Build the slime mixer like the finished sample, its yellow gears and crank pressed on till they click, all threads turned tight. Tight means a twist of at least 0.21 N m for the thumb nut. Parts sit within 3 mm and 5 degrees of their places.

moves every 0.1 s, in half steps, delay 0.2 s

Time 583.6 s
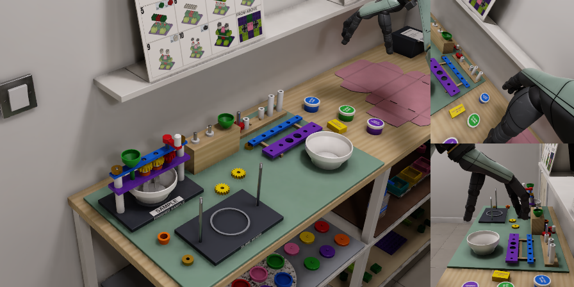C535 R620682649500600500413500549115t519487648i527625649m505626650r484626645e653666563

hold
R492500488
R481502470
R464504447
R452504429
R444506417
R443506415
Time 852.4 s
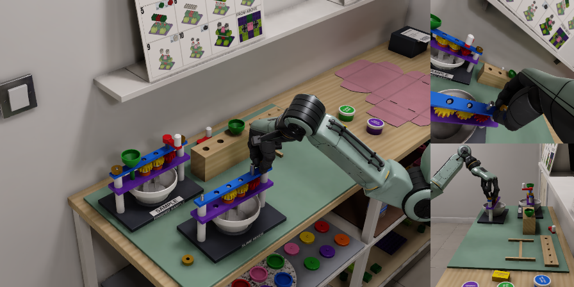C535 R533709532497600507468493594022t522536648i529570648m508584651r487551570e620702496

Ri501500501m500497500r500498505
R501500502500492500500m500497500r500498505
R505500504499462498500
R509500506499432498500t499500501
R510498505500422500500
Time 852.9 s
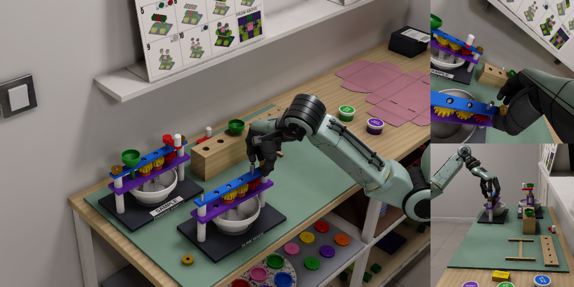C535 R533709532497600506462493592035t520529648i531583650m508583650r487548579e623703497

R507498503499422503500
R503500501499424503500
R501502502500426500500
R501500502500426500500
R499498503499428503500
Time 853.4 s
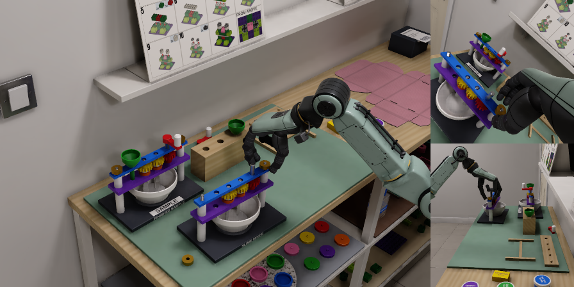C535 R535709532494600503411494545034t519529649i531583650m508583650r487548580e633705500

R501498502499452503500
R501500502498480501500
hold
hold
R503500501
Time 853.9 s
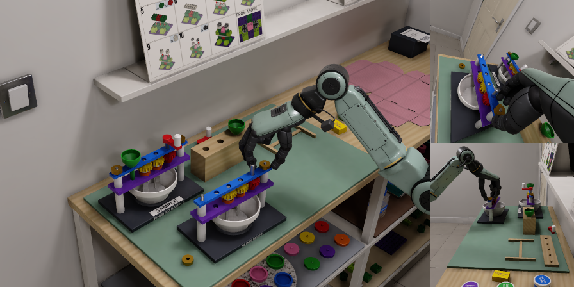C535 R535709533493600500400493503035t519529649i531583650m508583650r487548580e631704503

R507502503501502497500
R506502501
hold
hold
hold
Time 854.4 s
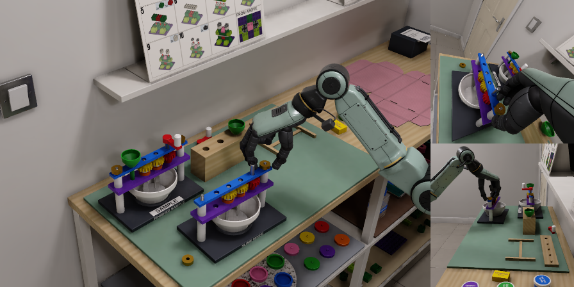C535 R536709533494600500400494504035t519529649i531583650m508583650r487548580e631704503

Rt500505500i500496500m500497500
Rt500507500i500494500m500495500
hold
Rt500506499i500494499m500495500
R500500500t500500499i500494499m500495500
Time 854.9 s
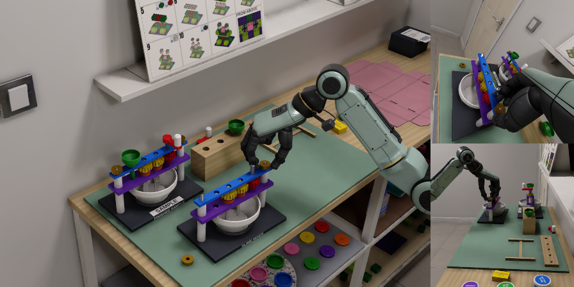C535 R536709533494600500400494504025t519534649i531578650m508579650r487548580e631704503

Ri500494500m500495500
Rt500501500i500501501m500499500
Rt501514497i499497499m500496498r500500498
Rt502526492i498492496m499491495r500500496
Rt503533488i498486495m499486494
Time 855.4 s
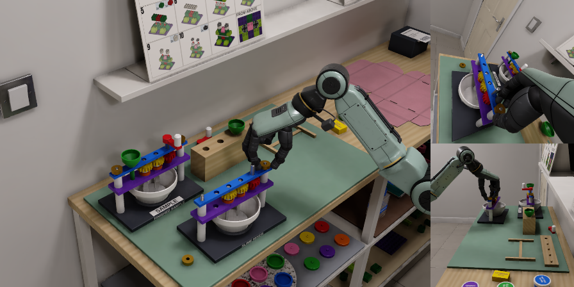C535 R536709533494600500400494504021t519535649i531574650m508575650r487548579e631704503

R498500501500516500500t503528490i498488496m499487495r500500496
R498500501500546500500t502522493i499490497m500490496r500500497
R497500499501568502500t502525491i498490496m500488495r500500497
R498500501501574502500t503528490i498490496m499486494r500501497
R500498504500574500500t505529489m499484493r500501497
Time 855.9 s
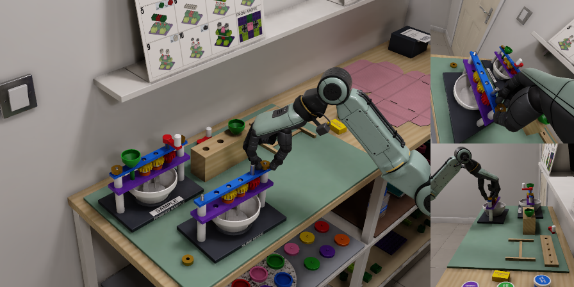C535 R536710532494600502406494533017t518538648i531571649m509576650r487548573e634705500

R500498504500576500500t508529489m498482492r500501497
R499498506502580499500t510528490i498490497r500501497
R499498506502584499500t513528490
R502498506502576499500
R501498502500544500500t517529490i497489496m500485493r500502499
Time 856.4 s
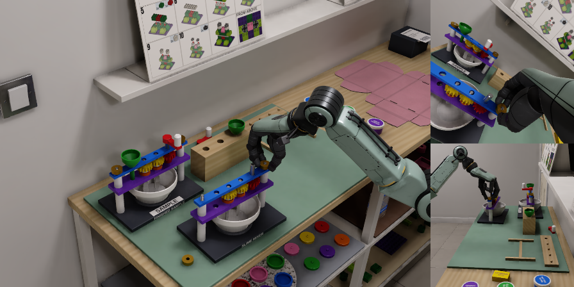C535 R535710533497600506452493587015t510539647i531571649m507575649r487550569e626703497

R496498498t517529490i497487495m501491496
R496498498t518529489i497486494m500492496
hold
R500500500500500500500t519528489i496485494
hold
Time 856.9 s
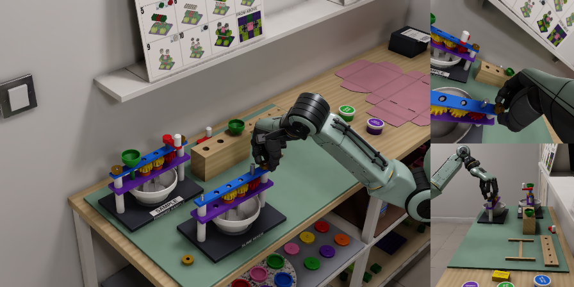C535 R536710533498600506469493595013t511540647i532573649m507571648r487552568e622703496

Rt520527489i496484494
hold
R500500500500500500500t521528489i496483493
hold
Rt522528489i495482493
hold
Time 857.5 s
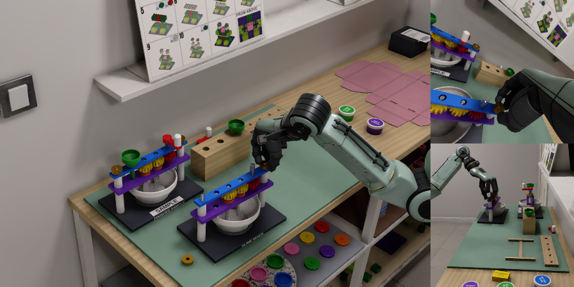C535 R537710533497600507468492594013t512541647i533575649m507570648r487552568e623703496

Rt517524491i496484494m500493497
Rt508510498i498493498m500497499
Rt499500500i501500500m500501500
Rt500499500i500501500
Ri500501500m500501500
Rt502500500i500501500m500501500
Rt502498500i500502500m500502500
Rt504493500i499506499m500507500r500499502
Rt507490501i498508500m501510501r500498506
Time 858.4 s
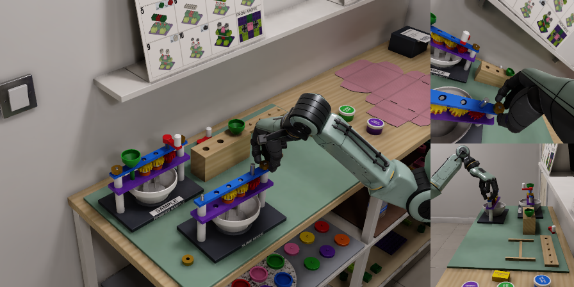C535 R536710533497600507469493595018t511538647i533577650m507573648r487552568e623703496

Rt507492501i498505500r500499506
Rt504497501i499501500m501504501r500499507
R498496501i500499500r500499506
R496494500499502498500m500500501r500498505
R496494500
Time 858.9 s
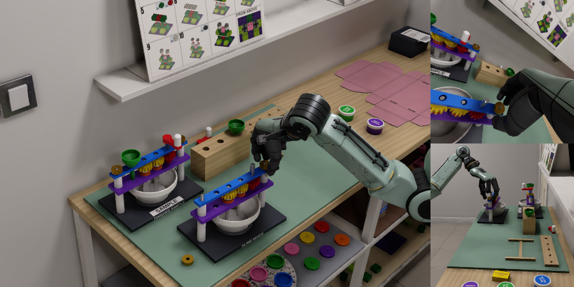C535 R536709533497600507469493595035t519529648i531583649m508582649r487549577e622703496

hold
hold
hold
R502484499t500497500i500503500m500504500
R496472498t500493500i500507500m500508500
R477472486499496498500
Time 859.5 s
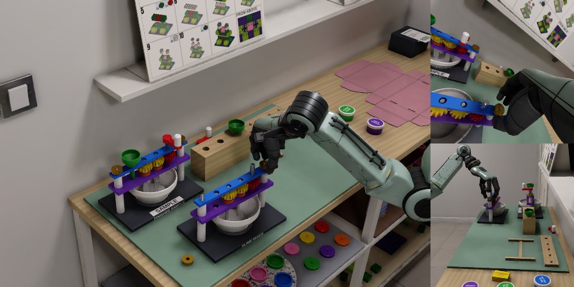C535 R536708533498600506470494595035t519529648i531583649m508582650r487548579e620702497

R458482472499490498500
R438492454500482496500
R423498440500474496500
R420498430502470496500
R424498425503466498500
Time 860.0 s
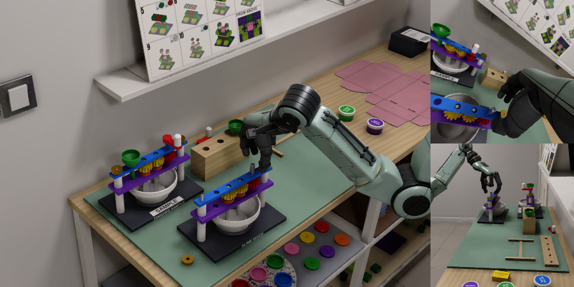C535 R525703525500600506460495591049t519522648i531590650m508590650r487548579e609698495

R430500424503464498500
R433504424503464498500
R430508424502464496500
R429512422500464496500
R430518424497464495500
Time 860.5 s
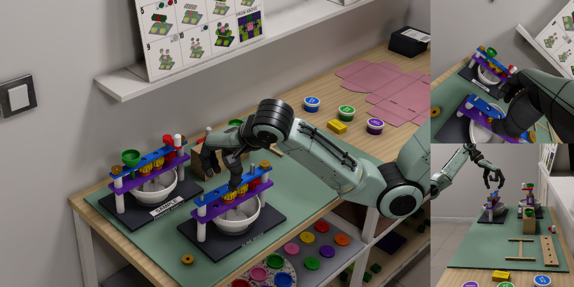C535 R505703505502599510433494574049t519522648i531590650m508590650r487548579e599693488

R435530428495464496500
R452556440494470499500
R475580454494476502500
R498594475494484506500
R513594491495492508500
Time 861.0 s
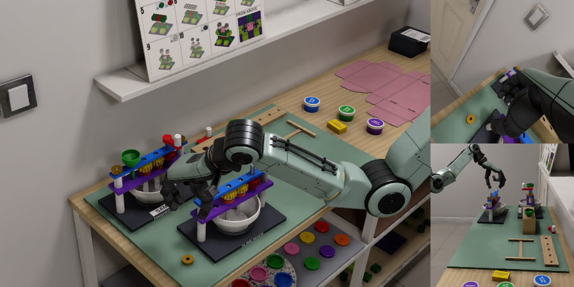C535 R489714486504600508413499550049t519522648i531590650m508590650r487548579e594690485

R513578499
R507554500498500504500
R501528502
hold
R501500502
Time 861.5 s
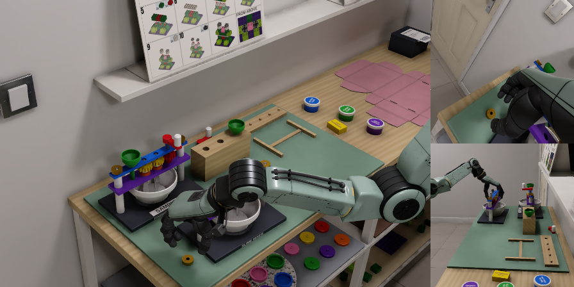C535 R490733484500600506411498545049t519522648i531590650m508590650r487548579e602695486

hold
hold
hold
R499520503t501504500i500498500m500497500
R499540506t501506500i500496500m500495500
